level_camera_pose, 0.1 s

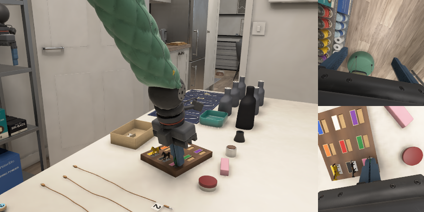R 58 358 675, 18 97 19, 71 0 -70, 1. L -690 183 1252, 0 100 0, 94 0 -34, 110. Camera 393, 0 29 96, 100 -1 0
R514590419518597519571500430001 L327546563500600500594500466110

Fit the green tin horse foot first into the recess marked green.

R514589419518597519571500430000
